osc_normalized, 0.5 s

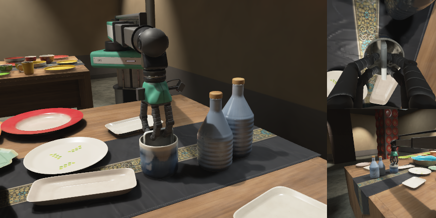R 843 531 866, 0 0 -100, 65 76 0, 8, tips 18 -12 146, 18 13 146, -18 13 146, -18 -13 146. Camera 1540 805 1173, -90 -32 -30, -33 94 -3

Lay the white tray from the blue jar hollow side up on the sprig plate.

[0.000, 0.000, 0.000, 0.000, 0.000, 0.000, 1.00, 0.000, 0.024, -0.004, 0.000, -0.026, -0.007, 0.000, -0.037, -0.007, 0.000, 0.045, -0.008]
